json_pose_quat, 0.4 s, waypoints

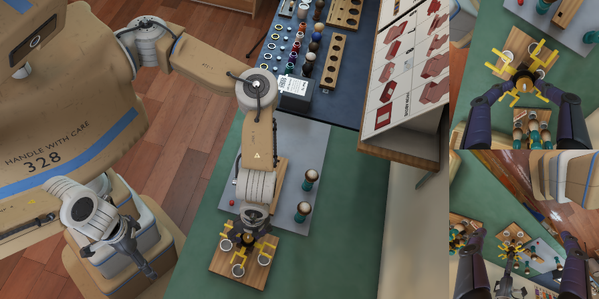R 325 1 272, 6 21 -98, -97 25 0, 126, tips 0 -74 146, 0 74 147. L 450 242 154, 0 0 -100, 49 87 0, 36, tips 0 27 146, 0 -26 146. Base. Camera 661 -63 1151, -39 38 -84, 66 75 2
{"right": {"position": [0.325, 0.001, 0.272], "rotation": [0.088, -0.609, 0.785, 0.067], "gripper": 0.126, "thumb": [0.000, -0.074, 0.146], "index": [0.000, 0.074, 0.147]}, "left": {"position": [0.450, 0.242, 0.154], "rotation": [0.000, 0.255, 0.967, 0.001], "gripper": 0.036, "thumb": [0.000, 0.027, 0.146], "index": [0.000, -0.026, 0.146]}, "base": [0.000, 0.000, 0.000]}

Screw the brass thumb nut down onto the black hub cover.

{"right": {"position": [0.325, 0.001, 0.273]}, "left": {"position": [0.450, 0.242, 0.155], "rotation": [-0.001, -0.184, 0.983, 0.000]}}
